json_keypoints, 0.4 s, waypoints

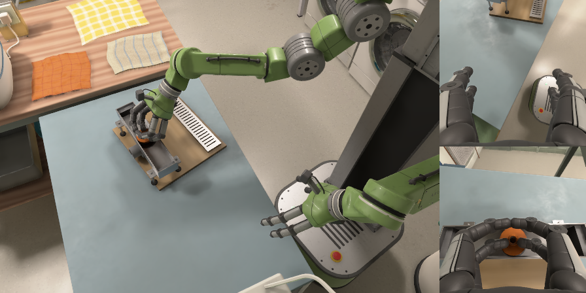R 614 -412 112, 72 -1 -70, -1 -100 0, 0, tips 18 -9 130, 18 4 130, -18 15 130, -18 -15 130. L 432 16 162, 19 -57 -80, -96 -27 -4, 126, tips 18 74 147, 18 -74 147, -18 -74 147, -18 74 147. Base. Camera 761 211 916, -32 -47 -82, -82 57 0
{"right": {"points": [527.3, -411.2, 195.5, 613.7, -402.1, 112.0, 613.5, -422.1, 112.0], "thumb": [18.4, -8.9, 130.1], "index": [18.4, 4.1, 130.0], "middle": [-18.4, 14.7, 130.4], "ring": [-18.4, -14.5, 130.4]}, "left": {"points": [408.4, 84.7, 257.5, 361.4, -3.8, 159.0, 502.0, 35.4, 165.1], "thumb": [18.4, 74.0, 146.6], "index": [18.4, -74.1, 146.5], "middle": [-18.4, -74.1, 146.5], "ring": [-18.4, 74.1, 146.5]}, "base": [0.0, 0.0, 0.000]}

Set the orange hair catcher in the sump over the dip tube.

{"right": {"points": [527.9, -411.4, 182.1, 614.3, -402.4, 98.7, 614.1, -422.4, 98.7], "thumb": [18.4, -7.8, 129.5], "index": [18.4, 2.0, 128.5], "middle": [-18.4, 11.7, 128.8], "ring": [-18.4, -11.5, 128.7]}, "left": {"points": [408.9, 84.9, 257.2, 361.8, -3.7, 158.9, 502.5, 35.5, 164.7]}, "base": [0.1, 0.0, 0.000]}
